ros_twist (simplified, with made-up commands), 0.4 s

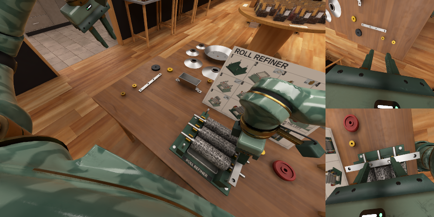R 335 -176 959, -10 -33 -94, -97 26 1, 59. L 463 378 1144, 36 0 -93, -90 26 -34, 34. Base. Camera 150 29 1320, 53 23 -82, 40 -92 0

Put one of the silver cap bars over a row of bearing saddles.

right_twist: {linear: {x: -0.001, y: 0.000, z: -0.044}, angular: {x: 0.00, y: 0.00, z: 0.00}}
right_gripper: {position: 0.049}
left_twist: {linear: {x: 0.000, y: 0.000, z: 0.000}, angular: {x: 0.00, y: 0.00, z: 0.00}}
left_gripper: {position: 0.034}
cmd_vel: {linear: {x: 0.000, y: 0.000}, angular: {z: 0.000}}
